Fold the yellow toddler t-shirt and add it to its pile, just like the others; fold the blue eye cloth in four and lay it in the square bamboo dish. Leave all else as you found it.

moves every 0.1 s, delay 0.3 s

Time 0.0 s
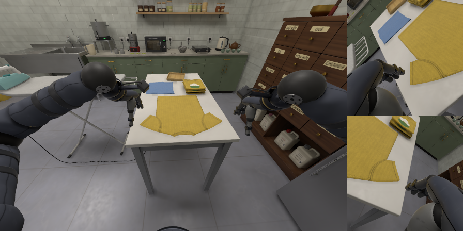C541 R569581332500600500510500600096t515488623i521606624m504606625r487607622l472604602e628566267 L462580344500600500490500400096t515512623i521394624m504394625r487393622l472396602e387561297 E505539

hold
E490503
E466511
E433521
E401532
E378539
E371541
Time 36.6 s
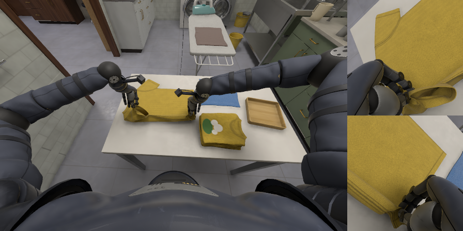C559 R525637335498593463492536593000t516546621i520559625m504558625r488554622l472555609e596546306 L450623339498593462495462408000t515450620i526445626m504450623r488452622l472450610e383573287 E500557

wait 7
R500500502498501500500 L501500508498500501500
R500499505496502500500 L501500515496499501500
R501499507495502499500 L501500519495498501500
R501500507495502499500 L501501519496498501500
R500500506495502499500 L501502517496498501500
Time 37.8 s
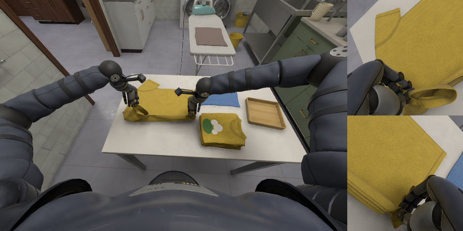C559 R525637335498592462493538592000t516546621i520559625m504558625r488554622l472555609e596546306 L450623341497592460495460408000t515450620i526445626m504450623r488452622l472450610e384573289 E500557

R500500506495502499500 L501503517496498501500
R500500506496502499500 L501503517496498501500
R501501506496502499500 L501504517496498502500
R501502505496502499500 L501506516496499502500
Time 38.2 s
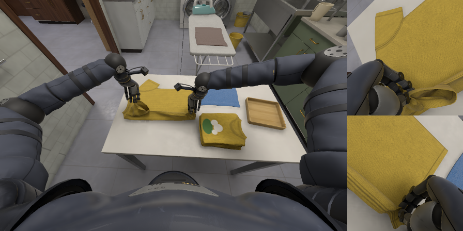C559 R525636338498589455497545589000t516546621i520559625m504558625r488554622l472555609e594547307 L451624348498589454498454411000t515450620i526445626m504450623r488452622l472450610e390573294 E500557

R500502505495502499500 L501507515497499501500
R500502505495503499500 L500507514497498501500
R500502505496502499500 L500507514496498501500
R500503505496502499500 L501508513496499502500
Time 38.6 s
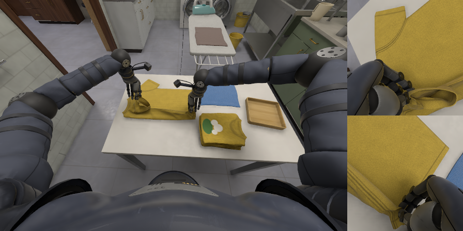C559 R525637340497586449500551586000t516546621i520559625m504558625r488554622l472555609e592548308 L451626355497585448501448415000t515450620i526445626m504450623r488452622l472450610e397574299 E500557

R500503504495502499500 L501509512496499502500
R501504504495502499500e492501503 L501510512496498502500
R500504504496502499500e492502503 L500511511496498501500e517499510
R500504504496502499500 L500511509496498501500
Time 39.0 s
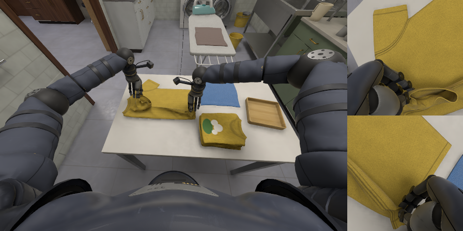C559 R525638342497582443504557582000t516546621i520559625m504558625r488554622l472555609e589550309 L451629361496582443504443418000t515450620i526445626m504450623r488452622l472450610e404574304 E500557

R500504503496502499500 L501511508497499502500
R501505502496502498500 L501513507496499502500
R501505502495502498500 L500513507496498502500
R500505502495502499500 L500513505496498501500
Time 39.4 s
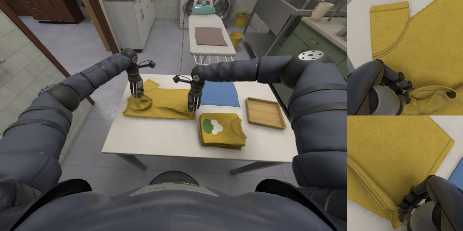C559 R526639343496578438507562578000t516546621i520559625m504558625r488554622l472555609e586551311 L451633365497578437508438422000t515450620i526445626m504450623r488452622l472450610e411574308 E500557

R499505502496501499500 L500513504496499501500
R500505501496501498500 L500514503496499502500t503483491
R501505500496502498500 L501513501497499502500
R500504500497501499500 L501508500
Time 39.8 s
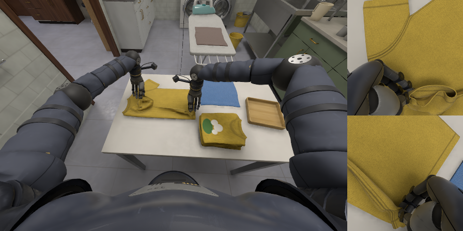C559 R526641344496574433510567573000t516545621i520559625m504558625r488554622l472555609e583554312 L452639368497574432511433427000t515450620i526445626m504450623r488452622l472450610e420575310 E500557

hold
hold
hold
hold
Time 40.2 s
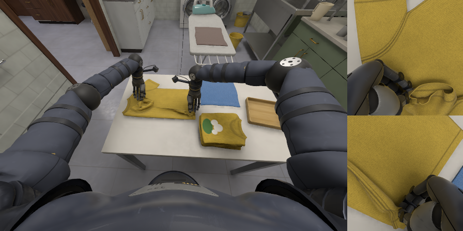C559 R525643344496570429513571570000t516545621i520559625m504558625r488554622l472555609e580557313 L452643368496571430513431429000t515450620i526445626m504450623r488452622l472450610e426577312 E500557

hold
R501499500t502516493i501486495 L500499499499500500500t503485492i494517493m500503499
R500498499t502513494i501487496m500494498 L500498498t501495497i495511495m500499500r499496500l500496500
R500497498t501508497i500490497m500496498r500501500l500501500 L500497498t500510502i496500498m500493501r500493500l500491500
R500497497t499496501i499498499m500501499r500506500l500506500 L500498498t501514504i498498499m500493502r500493500l500493500
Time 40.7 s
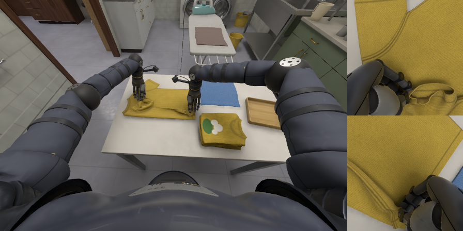C559 R526643344496571429513571570000t516545621i520559625m504558625r488554622l472555609e580557313 L452643368496571430513431429000t515450620i526445626m504450623r488452622l472450610e426577312 E500557

R500498498t498488503i499503500m500504500r500508500l500507500 L500498498t501520505i497493499m500492502r500490500l500493500
R499498498t498486503i500504500m500505501r500507500l500507500 L501498498t501516504m500494501l500494500
R499498498t499487502i500507501m500506501r500506500l501506500 L501498498t500509501i499494500m500493500r500492500l500492500
R499498498t500493501l501505500 L500498498t500502500
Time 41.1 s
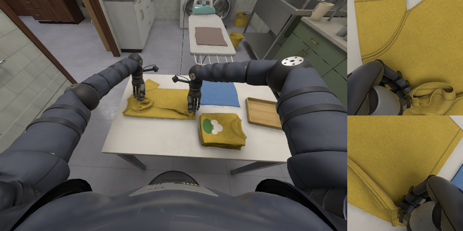C559 R526642344496571429513571570000t516543622i521558625m504558624r488557622l472559609e581556313 L452642367496571429513430430002t515460623i522443625m504443625r488445622l472442610e426577312 E500557

R500498498t500495500i500504500m500504500r500504500l500505500 L500498497t500502499i500496500m500495500r500495500l500494500
R500497498i500503500m500503500r500503500l500504500 L500498497
R500497497t500496500i500504500m500504500r500505500l500504500 L500498498t500505500i500496500m500495500r500495500l500495500
R499498497m500503500l500503500 L501497498i500497500r500496500
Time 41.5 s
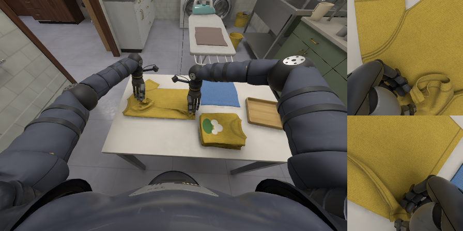C559 R525641343496571429513571570021t515529624i521565626m504565625r488565622l473567609e581556313 L452641366496571429513430430020t515471625i521436625m504436625r488436621l472434610e424577311 E500557

R499498498t500495500i500504500m500504500r500505500l500504500 L501497498t500505500i500495500m500495500r500495500l500495500
R500498498m500503500 L500498498
hold
hold
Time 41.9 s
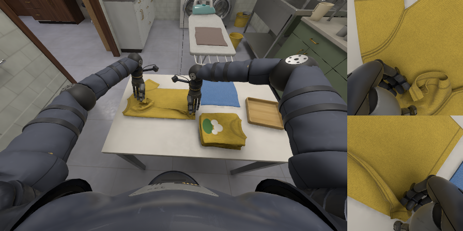C559 R525640342496571429513571570029t515525624i521569626m504569625r488570622l473571609e582555312 L452640365496571429513430430030t515476625i521431625m504431625r487430622l472428610e423577311 E500557

hold
R500499500503500500500i500501500m500501500l500501500 L500499500503500500500t500501500
R500498501507499500500t501499500i500502500m500502500r500501500l500502500 L501498500507501499500t500502500i500499500m500499500r500499500l501499500
R500497500510499500500e507487497 L500496499510502499500
R500496500512498501500t500498500i500502500m500502500r500502500l500502500 L500496499512502498500t500502500i500498500m500498500r500498500l500498500
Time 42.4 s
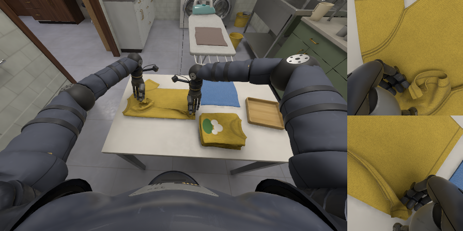C559 R525640341496571429513571570035t514522624i521572626m504572625r488573622l473574609e582554312 L452640365496571429513430430035t515478624i521428625m504428625r487428622l472426610e422577311 E500557

R500496499514498501500 L500496499514502498500r500498500
R500496499516498500500t500497500i500502500m500502500r500502500l500502500 L500496499515502498500t500502500i500498500m500497500r500497500l500497500
R500496499517497500500l500502500 L500495499517502497500m500498500r500498500e472499485
R500496498518497501500t500497500i500502500m500502500r500503500l500503500 L500495498518502497500t500503500i500498500m500498500r500498500l500497499
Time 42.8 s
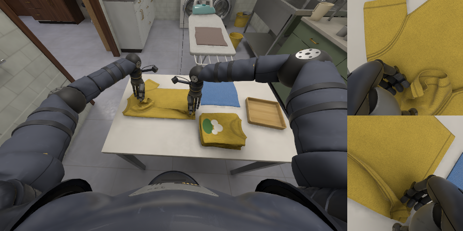C559 R525639342497580439511560579038t515521624i521574626m504574625r488574622l473576609e585550311 L452639366495580440510440420038t515480624i521427625m504427625r487426622l473424610e414577308 E500557

R500495498518497501500r500502500 L500495497518502497500
R500495497518497501500t500498500i500502500m500502500r500502500l500502500 L501496496518503498500i500498500m500498500r500498500l500498500
R499496497518497500500 L501495497518504498500
R499497496518497499500t500499500i500502500m500502500r500501500l500501500e502499499 L501496496518504498500t500502500i500498500r500498500
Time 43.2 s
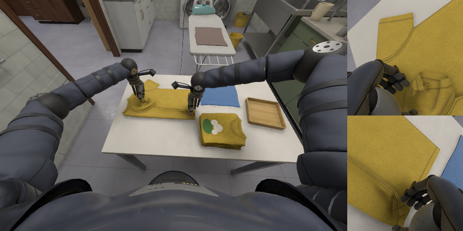C559 R525638343499592461508539592043t515518624i521576626m504576625r488576622l472578609e589545309 L452638366497592462506462408043t515482624i521424625m504424625r487424622l473421609e402577301 E500557

R499496496517497499500t500499500i500501500m500501500r500501500 L500496496517503499500m500499500
R498496496516497500500t500499500i500501500m500501500r500501500l500501500e506511498 L500497495515503499500m500499500l500499500
R499497496515497500500t500499500r500501500 L501497495514503499500
R500497497513497499500t500499500i500501500r500501500l500501500 L501498496513503499500i500499500m500499500r500499500e489502487
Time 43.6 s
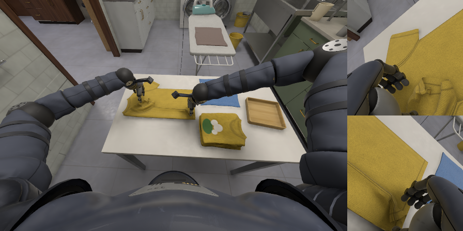C559 R525637342500599487503513599047t515516624i521578626m504578625r488578622l472580609e592543308 L453636366499599488500488401047t515484624i521422625m504422625r487422622l472419609e392579293 E500557

R499498497511498499500 L501497497511502499500
R499499497508498500500e503511499 L500499497508501499500
R499499498505499500500
hold
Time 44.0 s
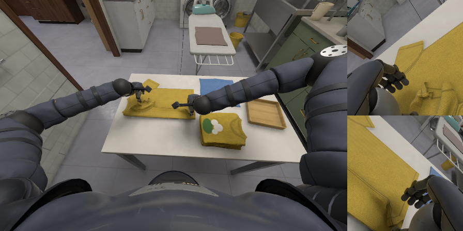C559 R525634342501600510499490600049t515515624i521579626m504579625r488579622l472581609e594547307 L453634365500600510495510401049t514485624i521421625m504421625r487421622l472418609e386580287 E500557

R500500501500500500500 L500499500500500500500
hold
R500500500
L500500500
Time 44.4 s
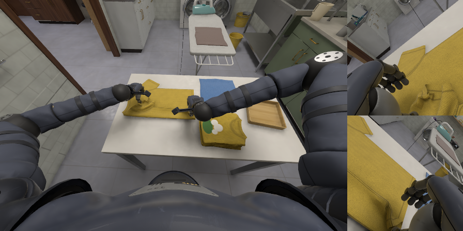C559 R524634341501598518497482598049t515515624i521579626m504579625r488579622l472582609e594550307 L453634364501599517494517402049t514485624i521421625m504421625r487420622l472418609e385581285 E500557

R500501499 L501501501
R499502499500501500500 L503503501501499500500
R497503499501502500500 L504504501
R496504499501502500500 L504504501501498500500
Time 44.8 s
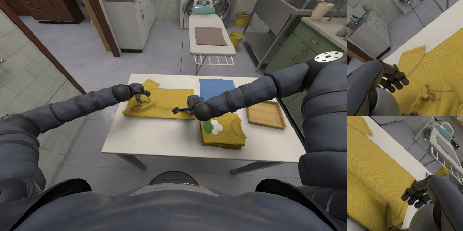C559 R524634341501598517497483598049t515515624i521579626m504579625r488579622l472582609e594550307 L453634364501599517494517402049t514485624i521421625m504421625r487420622l472418609e385581285 E500557

R497504499501502500500 L504505501501498499500
R498504500501502501500 L504505501501498499500
R498505500501503501500 L504505502501497500500
R498505500501503500500 L504506502501497500500
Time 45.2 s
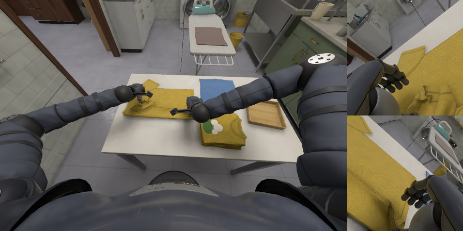C559 R523636341501598518499482598049t515515624i521579626m504579625r488579622l472582609e593551308 L455636365501598518497518402049t514485624i521421625m504421625r487420622l472418609e386583286 E500557

R498506500501503500500 L503507502501497499500
R498506500501503501500 L501507503501497499500
R499507500501503501500 L500507503501497499500
R501507500501504501500 L500507503501496499500
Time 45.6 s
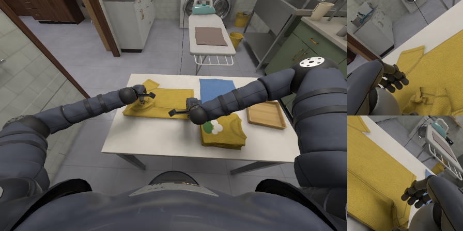C559 R522638341501598520504480598049t515515624i521579626m504579625r488579622l472582609e591554309 L456638365501598520501520402049t514485624i521421625m504421625r487420622l472418609e388585287 E500557

R502508502500504501500 L500508504500496499500
R503508503500504501500 L499508505500496500500
R503506503500504501500 L498506505500496500500
R503504504500503500500 L498504505500497499500
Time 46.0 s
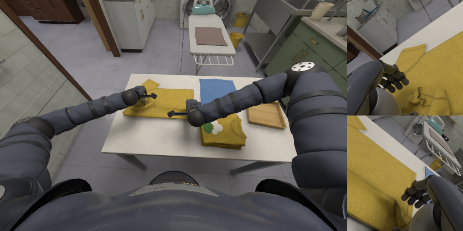C559 R522641341501598521509479597049t515515624i521579626m504579625r488579622l472582609e589558309 L456641367502598521506521402049t514485624i521421625m504421625r487420622l472418609e390588287 E500557

R504502505 L498502506
R504501506 L498501508500499500500
R505501508 L498500510
R506501509e503496499 L498500510
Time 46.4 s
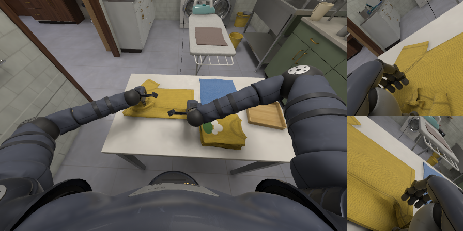C559 R523643343501598521514479597049t515515624i521579626m504579625r488579622l472582609e589560309 L456644369502598521511520403049t514485624i521421625m504421625r487420621l472418609e392590288 E500557

R506500510e502497499 L498500510
R505500510e503497499 L498500510
R505500510e503497499 L498501511
R506500510 L497500511
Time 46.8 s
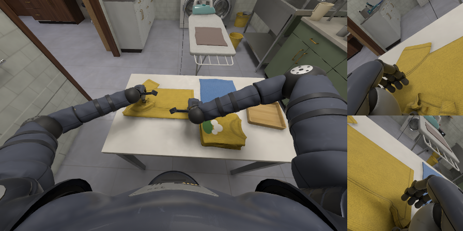C559 R526644346502598521514479597049t515515624i521579626m504579625r488579622l472582609e590560309 L455644373501598521512520403049t514485624i521421625m504421625r487420622l472418609e394590289 E500557

R506501510 L497500510
R506500510 L497500511
R505500510 L497500511
R506500511 L496500510
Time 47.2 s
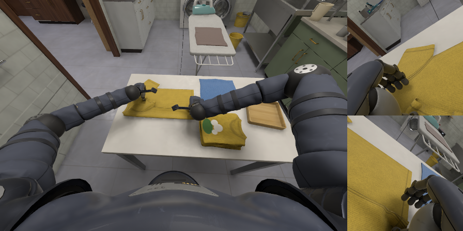C559 R528644351502598520514480597049t515515624i521579626m504579625r488579622l472582609e591559308 L454645378501598521512520403049t514485624i521421625m504421625r487420622l472418609e396589291 E500557

R506501511 L495500510
R506500510 L496500511e502495505
R505500509 L497500510
R505500509e500498500 L497500509
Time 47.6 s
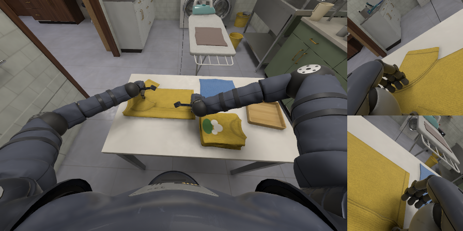C559 R531644355502598520514480597049t515515624i521579626m504579625r488579622l472582609e593559308 L452645383501598521512520403049t514485624i521421625m504421625r487420622l472418609e397589292 E500557

R504500508e498497501 L497500508
R502500507 L497499508
R501499506500499500500 L497498507500501500500
R501497506500498500500 L498497506500503501500
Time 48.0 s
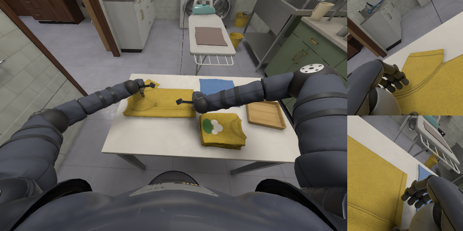C559 R533644359502598520514479597049t515515624i521579626m504579625r488579622l472582609e594558307 L451645387501598521512520403049t514485624i521421625m504421625r487420621l472418609e398588294 E500557

R502495505500497500500 L499495505500503501500
R502493504500497499500e506499497 L499493505500503501500
R501492504500498499500e508501496 L499492504
R500492504500498500500e507503496 L498492504500502500500
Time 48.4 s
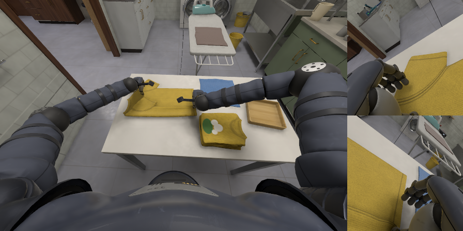C559 R533644362501598520512480597049t515515624i521579626m504579625r488579622l472582609e594557307 L450644390501598521509520403049t514485624i521421625m504421625r487420622l472418609e399587295 E500557

R500493503500498500500e504498498 L499492503500502500500
R500493502500498499500e502497499 L499492503500502500500
R500494502501498500500e502497499 L499494502500502500500
R500495502 L499495502
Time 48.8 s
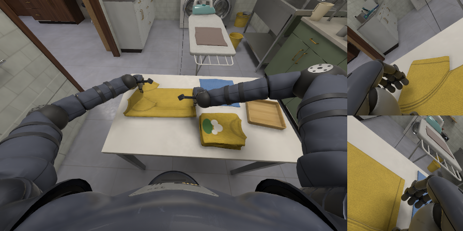C559 R534641364501598520508480598049t515515624i521579626m504579625r488579622l472582609e596557306 L449641392501598520506520402049t514485624i521421625m504421625r487420622l472418609e399585296 E500557

R500497501500499500500 L500497501501501501500
hold
L500500500500500500500
hold
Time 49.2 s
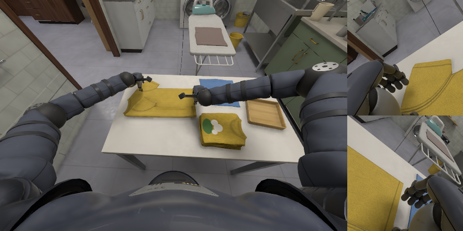C559 R534638365501598521506479598049t515515624i521579626m504579625r488579622l472582609e597556305 L449638393501598521503520402049t514485624i521421625m504421625r487420622l472418609e399583297 E500557

hold
B501500500
B509500500
B524500500
B539500500
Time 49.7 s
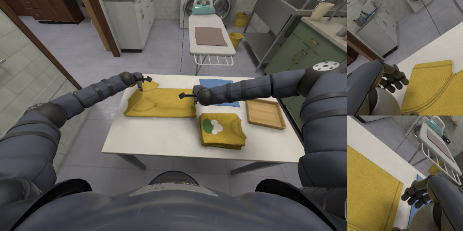C559 R534638365501598521506479598049t515515624i521579626m504579625r488579622l472582609e597555305 L449638393501598521503521402049t514485624i521421625m504421625r487420622l472418609e399583297 E500557

B547500500
B546500500
B538500500
B524500500
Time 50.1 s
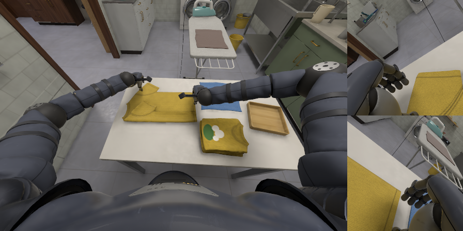C559 R534638365501598521506479598049t515515624i521579626m504579625r488579622l472582609e597555304 L449638393501598521503521402049t514485624i521421625m504421625r487420622l472418609e399583295 E500557

hold
hold
hold
hold
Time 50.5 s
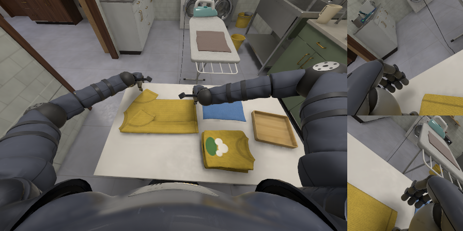C559 R534639364501598520506480598049t515515624i521579626m504579625r488579622l472582609e597555303 L449639392501598520503520402049t514485624i521421625m504421625r487420622l472418609e399583295 E500557

hold
hold
hold
hold
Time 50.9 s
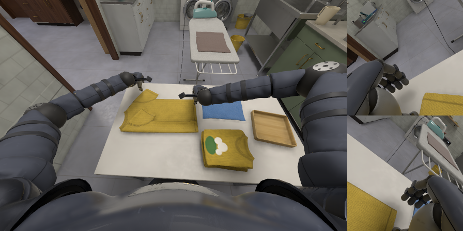C559 R534638365501598521506479598049t515515624i521579626m504579625r488579622l472582609e597555306 L449638393501598521503521402049t514485624i521421625m504421625r487420622l472418609e399583297 E500557

R499501500499500500500t500501500i500499500m500499500r500499500l500499500 L501501499499501500500i500501500m500501500r500501500l500501500
R499503502498500500500r500497500l500497500 L503504499497502500500t501499500i500500501m501500500r500502500l500502500
R498505503497500500500t501505500i500497500m500498500 L504505499496503501500t501495500i500502500m500501500
R498505503496500500500t500503500i500497500m500496500r500497500l500496500 L505504498496504501500t500497500i500503500m500503500r500503500l500502500
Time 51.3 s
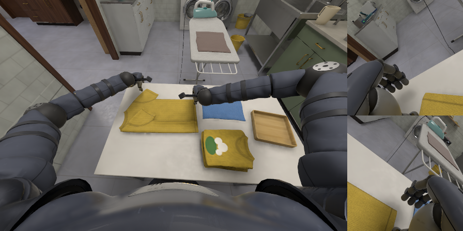C559 R534638365501598521506479598049t515515624i521579626m504579625r488579622l472582609e597555306 L449638393501598521503521402049t514485624i521421625m504421625r487420622l472418609e399583297 E500557

R497505503495500500500t500505500i500497500m500498500r500497500 L505505497495505501500t500496500m500502500l500502500
R497506503495500500500t501512498i500493499m500496499r500495500l500496500 L505506498494505501500t501490498i500506499m500504499r500504500l500504500
R498507503494500501500t500501500i500499500m500499500 L505507499493505501500t500499500i500501500m500501500l500503500
R499507503494500501500t500507499i500495499m500496499r500495500l500495500 L505507499493506501500t500493499i500504500m500503500r500504500l500504500
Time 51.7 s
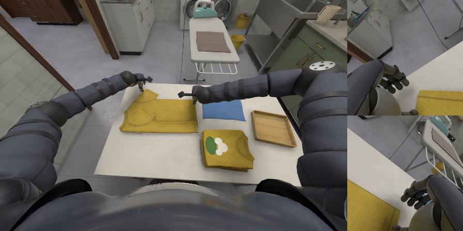C559 R533640366501599516506484599043t515518624i521576626m504576625r488576622l472577609e596556306 L451640392501599515498515401044t515482624i521423625m504423625r487423622l472421609e400582298 E500557

R499507503494500500500t499499501i500498500m500497500r500497500 L503507499493506501500t499501501i500502501
R499507502495500500500t500499500i500499500m501500500 L502506500494505500500t500497500i500502500m500501500
R499506501497500500500t501508499i500495500m500498500 L500506500497503500500t501489498i500506499m500504499
R500505500t500500501i500498500m500497500 L500506500t500502500i500501500m500502500
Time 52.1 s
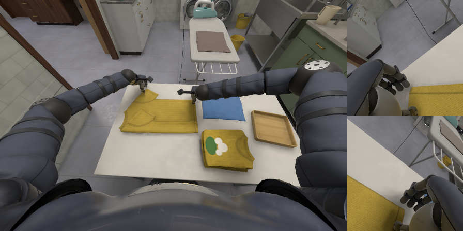C559 R532643367500600507506493600031t515525623i521571625m504572625r488570622l472572609e594556307 L453644391500600505489505401034t515476624i521427625m504426625r487427622l472425609e402581300 E500557

R500505499t500505500i500498500m500498500 L501506499
R500505500t499496501i500501501m500499501 L500505500i500497501
R500504500i500501500 L500504500
R500503500m500499500e498499501 L500503500i500499500
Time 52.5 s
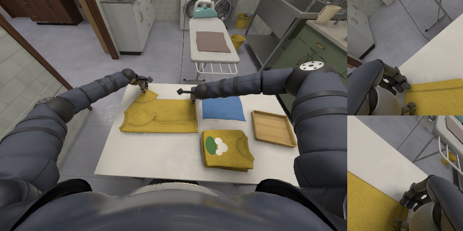C559 R532646367500600503506497600026t516528624i521568625m504570625r488569622l472571609e592557308 L453646391500600501485501401028t515472623i521431625m504429625r487428622l472426609e404581301 E500557

hold
Rt500498500 L500501500499500500500
Rt500497500 L500501500
hold
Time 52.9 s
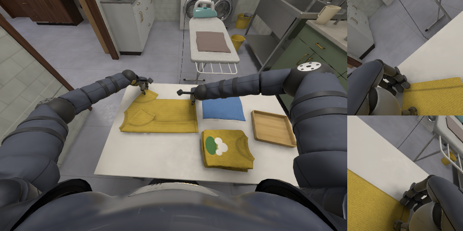C559 R532647367500600503506497600027t515526624i521569625m504569625r488569622l472571609e591557309 L453647391500600501485501401034t515477624i521429625m504428625r487428622l472426609e405582301 E500557

hold
hold
R500501499t500501500r500495500l500495500 L500501499t500498500i500501500r500505500l500505500
R500501498t501508498i500497499m500498499 L500501498t501491499i500505499m500502500
Rt502516496i500492498m500496499 L499501498t502481496i500511498m500505499r500504500l500504500
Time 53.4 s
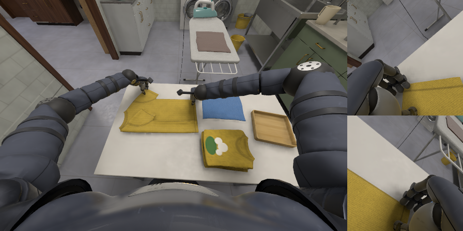C559 R532647367500600503506497600028t515525624i521569625m504569625r488569622l472571609e591557309 L453647391500600500486500401034t515477624i521429625m504428625r487428622l472426609e405582302 E500557

R500501499t502523492i500488497m500493498 L499501498t502473491i500515496m500508498r500503500l500503500
R500500498t502521492i499489497m500493498r500499500l500499500 L500500498t502478492i500513497m500508498r500504500l500504500
R500500498t501514495i499492498m500494499r500497500l500497500 L500499498t501489496m500506499r500505500l500505500
R500500498t501509497i500492498m500496499r500496500l500496500 L500499498t500497500m500504500r500505500l500505500
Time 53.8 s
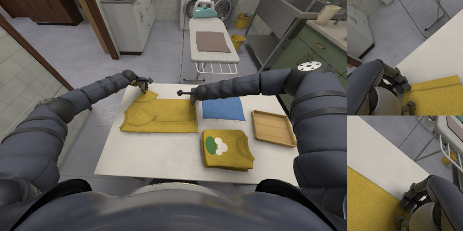C559 R532648366500600503506497600013t516537621i521563624m504566624r488565622l472566609e591557309 L453648390500600500486500401015t516464622i521437624m504432624r487433622l472431609e404582301 E500557

R500500498t501509497i500491498m500496500r500496500l500496500 L500500498t500500501i499505499m500503500r500504500l500504500
Rr500496500l500497500 L500500498t500500501r500504500l500504500
R500500499m500495499r500497500l501497500 L499500498m500502500r500503500
R500500498t501508497i500490497r500497500l501497500 L499500498i500505499r500503500l501503500
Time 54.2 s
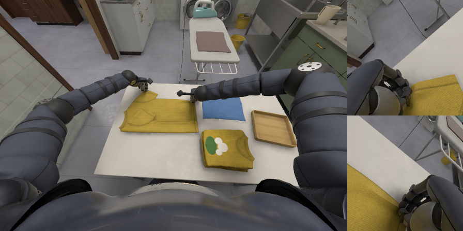C559 R532648366500600503506497600000t516546619i521560624m504560623r488561622l472563609e592557308 L453647389500600500485500401000t516451618i521443623m504440623r487439622l472437609e404582301 E500557

R500500498t501509497 L500500498t501497499i500507498m500503500
R500500498t501510496i499489497m501495499 L500500498t501496499r500502500l500502500
R500500498t501513494i499488496m501494498r500499500l500499500 L500500498t502492497i500509496m500503499
R500500498t501515493i499487495r500498500l500498500 L500500498t502489496i499511496m500503499r500502500l500501500
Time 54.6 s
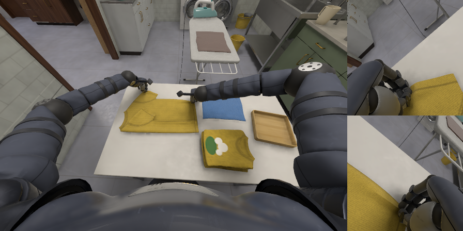C559 R532648365500600503506497600000t517546620i521559624m504559624r488557622l473559609e592557308 L453648388500600500486500401000t516452619i521443624m504442623r487443622l472441610e403582300 E500557

R500500498i500486495m500493498 L500500498t502489495i499512496m500504499l500501500
R500501498t501516492 L500500498t503489494i499513495l500502500
R500501498t501517492i499485494m500493497r500499500l500499500 L500500498t503488495i500514495m500504499r500502500
Rm500493497r500498500l500499500 Ll500502500
